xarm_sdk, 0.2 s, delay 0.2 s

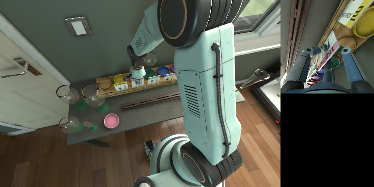R 443 111 94, 0 0 -100, 100 -1 0, 0, tips 0 -7 146, 6 5 145, -4 5 145. Base. Head -14 62. Camera 34 195 717, 45 -11 -88, -24 -97 0
arm.set_servo_cartesian([443.0, 110.7, 93.9, 179.9, -0.2, 89.5])
arm.set_gripper_position(0)
arm.move_thumb(0.0, -7.2, 145.7)
arm.move_index(5.6, 5.1, 144.7)
arm.move_middle(-4.0, 5.1, 145.3)
base.move(0.0, 0.0, 0.0)
head.move(-13.8, 62.2)

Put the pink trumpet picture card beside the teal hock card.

arm.set_servo_cartesian([442.9, 110.8, 83.8, 180.0, -0.2, 89.5])
arm.set_gripper_position(272)
arm.move_thumb(0.0, 24.5, 120.1)
arm.move_index(-27.9, -17.0, 108.5)
arm.move_middle(30.0, -18.0, 106.4)
head.move(-13.6, 62.2)
